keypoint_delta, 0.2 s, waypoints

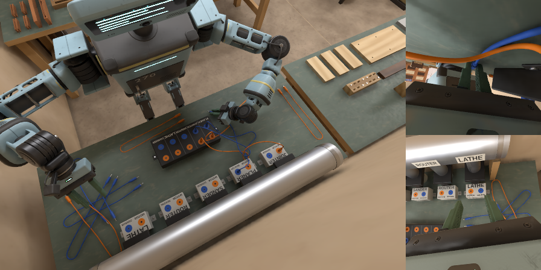R -322 646 58, 37 78 -50, -81 0 -59, 46. L 71 920 514, -69 61 38, -48 0 -88, 11. Base. Camera 935, 2 92 39, 100 -2 0

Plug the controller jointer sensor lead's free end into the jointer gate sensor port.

R500500500 L500502502507500510497500491 B500500500
